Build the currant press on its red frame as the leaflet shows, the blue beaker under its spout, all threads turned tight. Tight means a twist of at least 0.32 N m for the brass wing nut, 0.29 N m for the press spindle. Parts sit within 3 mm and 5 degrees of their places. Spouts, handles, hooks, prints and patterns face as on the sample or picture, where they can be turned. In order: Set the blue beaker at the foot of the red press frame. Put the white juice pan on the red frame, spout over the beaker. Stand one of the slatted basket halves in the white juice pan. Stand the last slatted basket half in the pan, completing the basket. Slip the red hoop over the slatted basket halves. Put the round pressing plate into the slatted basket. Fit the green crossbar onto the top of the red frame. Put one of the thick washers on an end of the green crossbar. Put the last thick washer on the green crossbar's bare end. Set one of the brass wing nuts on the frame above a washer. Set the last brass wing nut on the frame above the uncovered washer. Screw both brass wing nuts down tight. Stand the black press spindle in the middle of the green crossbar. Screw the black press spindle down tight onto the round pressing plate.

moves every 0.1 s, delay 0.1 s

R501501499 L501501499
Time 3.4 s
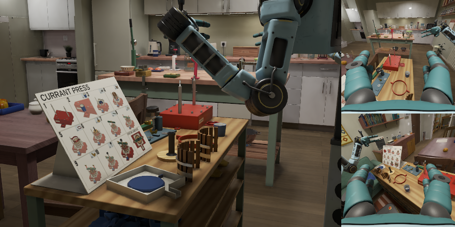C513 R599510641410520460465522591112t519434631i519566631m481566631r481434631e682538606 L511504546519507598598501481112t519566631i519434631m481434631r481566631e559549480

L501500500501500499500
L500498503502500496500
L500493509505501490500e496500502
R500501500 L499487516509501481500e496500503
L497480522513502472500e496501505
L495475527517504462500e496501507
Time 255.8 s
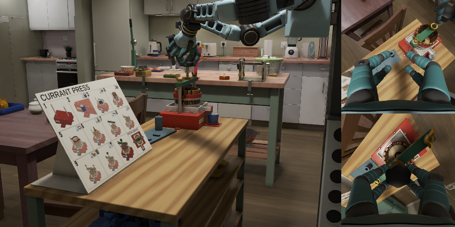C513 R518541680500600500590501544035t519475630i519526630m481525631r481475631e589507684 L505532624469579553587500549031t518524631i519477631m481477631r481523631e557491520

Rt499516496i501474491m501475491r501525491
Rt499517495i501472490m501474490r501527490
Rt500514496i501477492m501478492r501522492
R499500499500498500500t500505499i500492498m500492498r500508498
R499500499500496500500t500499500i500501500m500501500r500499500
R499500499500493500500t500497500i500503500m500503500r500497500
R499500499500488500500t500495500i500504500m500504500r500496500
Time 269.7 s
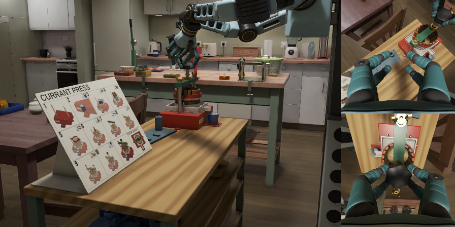C513 R518544680500600500408500539034t519476630i519526630m481525630r481476630e588502694 L505532624469579553587501549031t518524631i519477631m481477631r481523631e557490520

R499501498499568500500
R499501498500568500500
R499501498500568500500
R499501499500568500500
R499501499500568500500e507511505
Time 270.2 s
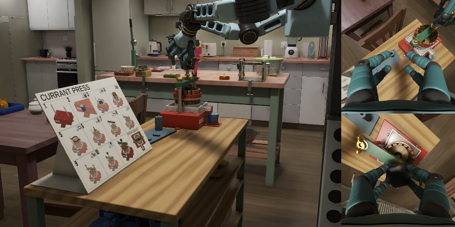C513 R518544680500600500489500599034t519476630i519525630m481525630r481476631e589505690 L505532624469579553587500549031t518524631i519477631m481477631r481523631e557490520

R499501499500568500500
R499501499500568500500
R499501499500565500500
R499501499500545500500
R499501499500523500500
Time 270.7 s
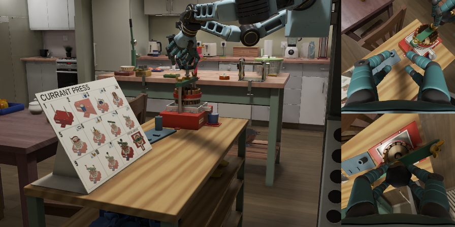C513 R518545680500600500580500559034t519476630i519525630m481525630r481476631e589508685 L505532624469579553587500549031t518524631i519477631m481477631r481523631e557491520

hold
hold
hold
R499500498500497500500t499516495i501474490m501474490r501526490
R499500498500495500500t500506499i500491498m500491498r500509498
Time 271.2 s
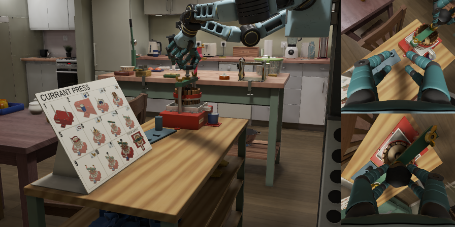C513 R518545680500600500591500542034t519476630i519525630m481525630r481475631e589508684 L505532624469579554587500549031t518524631i519477631m481477631r481523631e556491520

R499500498500492500500t500499500i500501500m500501500r500499500
R499500498500487501500t500497500i500503500m500503500r500497500
R499500499500470501500t500495500i500504500m500505500r500495500
R499501499500451500500t499493500i500506500m500507500r500493500
R499501498500437500500t499494500m500507500e505498527
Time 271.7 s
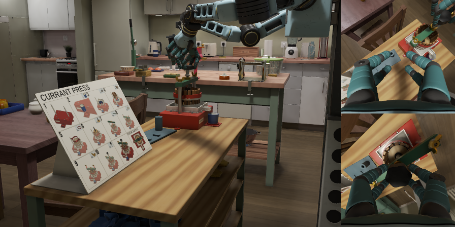C513 R518544680499600500577501564042t519471631i519530631m481530631r481471631e589508685 L505532624469579554587500549031t518524631i519477631m481477631r481523631e556491520

R500501498500433500500i500503500m500504500
R500501498500432500500m500501500
R500501498500432500500
R499501498500432500500
R499500498499432500500
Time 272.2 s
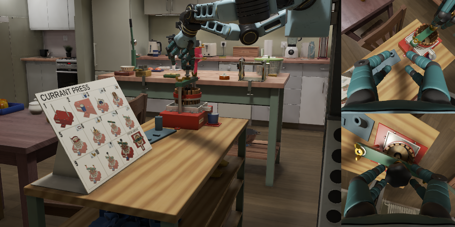C513 R518544680500600500484500599051t518466630i519533631m481534631r481466631e589505690 L505532624469579553587501549031t518524631i519477631m481477631r481523631e557490520

R499501498499432499500
R499501499500432499500
R499501498500432500500
R499501498500432500500e506495525
R499501498500432500500
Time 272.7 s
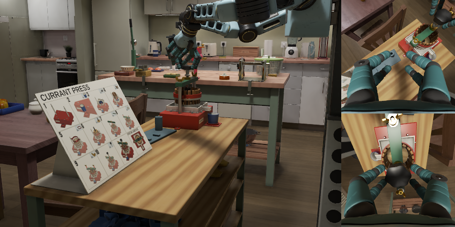C513 R518544680500600500406500534051t518466630i519533631m481534631r481466631e588502694 L505532624469579553587500549031t518524631i519477631m481477631r481523631e557490520

R500501499500432500500
R499501499500432499500
R499501498500432499500
R499501498500433499500
R499501498500433500500
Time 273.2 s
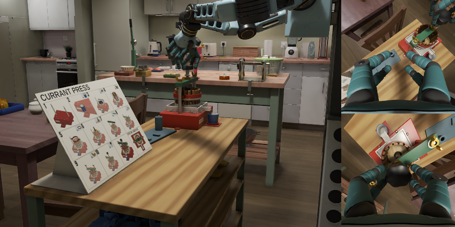C513 R518544680500600501424500435051t518466630i519533631m481534631r481466631e588498697 L505532624469579553587501549031t518524631i519477631m481477631r481523631e557491520

R499501498500432500500
R499501498500432500500
R499501498500432500500
R499500499500432500500
R500500499500432499500
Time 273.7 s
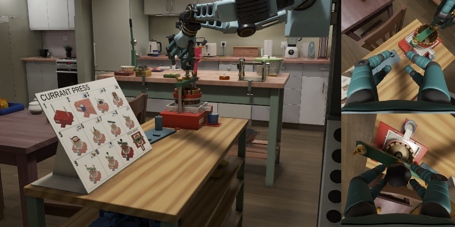C513 R518545680499600500519501402051t518466630i519533631m481534631r481466631e588496699 L505532624469579553587501549031t518524631i519477631m481477631r481523631e557491520

R499501498500432499500e508492521
R499501498500432500500
R499501498500432500500
R499501498500432500500
R499501498500436500500
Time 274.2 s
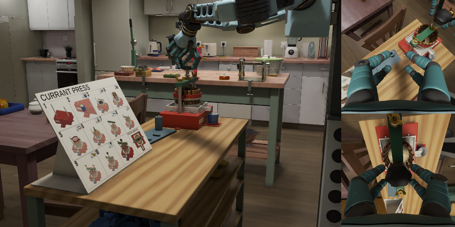C513 R518544680500600500595500468051t518466630i519533631m481534631r481466631e587492701 L505532624469579553587501549031t518524631i519477631m481477631r481523631e557490520

R499501499500455500500
hold
hold
hold
hold
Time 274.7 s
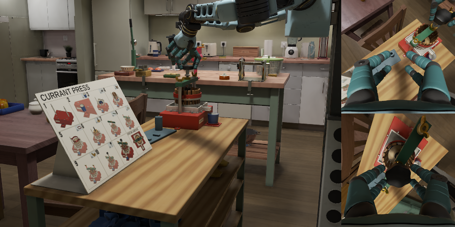C513 R518544680500600500598500518051t518466630i519533631m481534631r481466631e587491702 L505532624469579553587501549031t518524631i519477631m481477631r481523631e557490520

R499501498500502500500t500505500i500495500m500495500r500505500
R499501498500504500500
R499501498500507500500m500495500
R500501498500513500500t500504500i500495500m500495500r500505500
R500501498500532500500t500504500m500495500r500505500
R499501498500552500500t500504500i500501500m500495500r500505500
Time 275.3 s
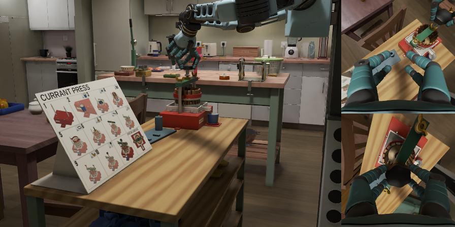C513 R518544680500600500600500509041t518472631i519529631m481529631r481471631e587491702 L505532624469579553587501549031t518524631i519477631m481477631r481523631e557490520

R499502498500565500500i500494499m500494499r500506499
R499502498500570500500t500512497i500480494m500480494r500519494
R499502498500571500500t500520493i500467487m500468487r500531487
R499502498500572500500t500523492i500465485m500465485r500534485e508507513
R499501498500572500500
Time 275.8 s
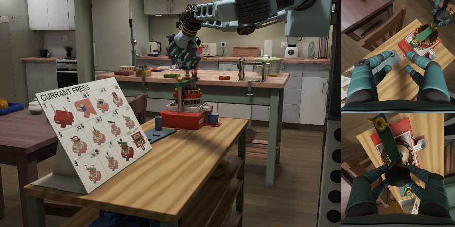C513 R518545680499600500567501425035t519474630i519526631m481526631r481475631e588494700 L505532624469579553587501549031t518524631i519477631m481477631r481523631e557490520

R499501498500572500500t500521492
R499501498499571500500
R499501498500571500500
R499501498500571500500
R499501498500572499500
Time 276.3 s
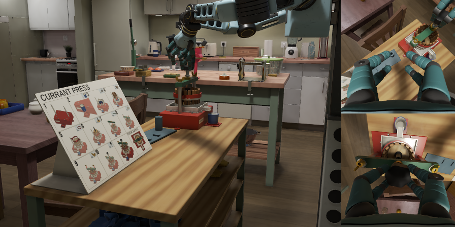C513 R518545680500600500463500407034t519475630i519525631m481525631r481475631e588497699 L505532624469579553587501549031t518524631i519477631m481477631r481523631e557490520

R499501498500572500500
R499501498500572500500
R499501498500572500500e509510511
R499501498499572500500
R499501498500571500500
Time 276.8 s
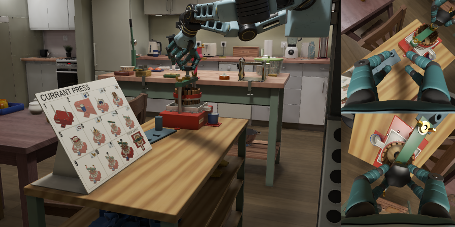C513 R518546680500600500400500492034t519475630i519525630m481525631r481475631e588501696 L505532624469579553587501549031t518524631i519477631m481477631r481523631e557491520

R499501498500571500500
R499501498500571500500
R499501498500572500500
R499501498500572500500
R499501498500571500500
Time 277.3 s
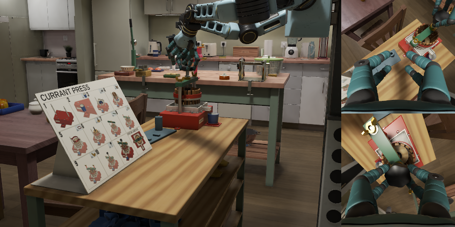C513 R518546680500600500448500585034t519475630i519525630m481525631r481475631e589504692 L505532624469579553587501549031t518524631i519477631m481477631r481523631e557491520

R499501498500566500500e508510506
R499501498500559500500
R499501498500549500500
R499501498500540500500t499518494i501470488m501471488r501530488
R499501498500531500500t499519493i501468486m501469486r501532486
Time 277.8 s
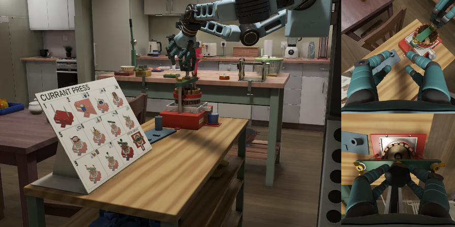C513 R518546680500600500541500591034t519475630i519525630m481525631r481475631e589507688 L505532624469579553587501549031t518524631i519477631m481477631r481523631e557490520

R499501498500525500500t499521493i501467485m501467485r501533485
R500500498500492500500i501467485m501467485r501533485 L500500497500500500500
Ri501467485m501467485r501532485
hold
hold
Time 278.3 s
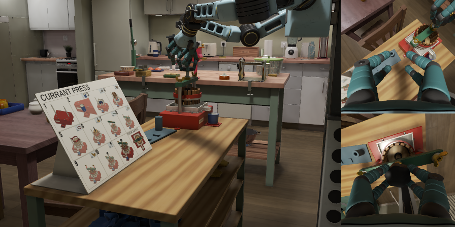C513 R518546680500600500555500584034t519475630i519525630m481525630r481475631e590508687 L505532624469579553587501549031t518524631i519477631m481477631r481523631e557490520

hold
R500500498500504500500
R500500498500507500500
R500500498500507500500
hold
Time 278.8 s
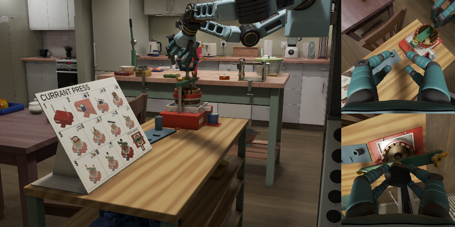C513 R518546680500600500557500582034t519475630i519525630m481525630r481475630e590508687 L505532624469579553587501549031t518524631i519477631m481477631r481523631e557490520

hold
hold
R500500498500503500500
R500500498500504500500i501467485m501468485r501533485
R500500498500504500500i501467485m501468485r501533485
Ri501467485m501468485r501533485
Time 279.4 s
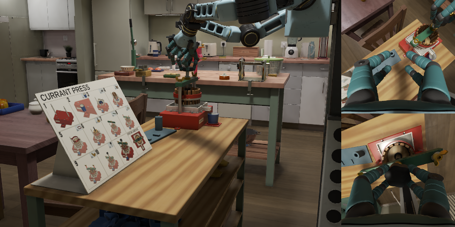C513 R518546680500600500560500580034t519475630i519525630m481525630r481475630e590508687 L505532624469579553587501549031t518524631i519477631m481477631r481523631e557490520

Ri501467485m501468485r501533485
Ri501467485m501468485r501533485
Ri501467485m501468485r501533485
R500500498500502500500i501467485m501468485r501533485
R500500498500504500500i501467485m501468485r501533485
R500500498500505500500i501467485m501468485r501533485
R500500498500505500500i501467485m501468485r501533485
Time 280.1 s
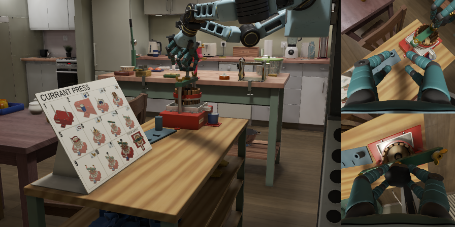C513 R518546680500600500562500578034t519475630i519525630m481525630r481475631e590508687 L505532624469579553587501549031t518524631i519477631m481477631r481523631e557490520

Ri501467485m501468485r501533485
Ri501467485m501467485r501533485
Ri501467485m501467485r501532485
Ri501467485m502467485r502532485
Rt499516495i501474490m501475490r501525490
Rt500505499i500491498m500491498r500509498
R500497498t500499500i500501500m500501500r500499500
R500489498t500497500i500503500m500503500r500497500
R501479498500501502500t500496500i500505500m500505500r500495500
R508467498501493512500t500483500i500517500m500518500r500483500
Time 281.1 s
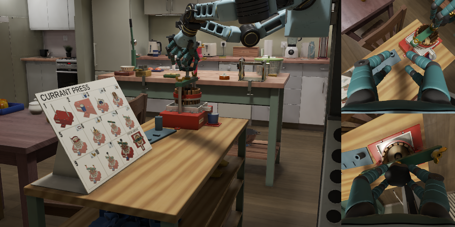C513 R518545680500600500564500576039t519472630i519528631m481527631r481473631e590508686 L505532624469579553587501549031t518524631i519477631m481477631r481523631e557490520

R518461497502484524500t500479500i500522500m500522500r500479500e535533539
R532462499506473535500t500484500i500517500m500517500r500483500
R545469499512464541500t500493500i500508500m500508500r500491500
R556476498516460535500r500497500
R561480497519462523500
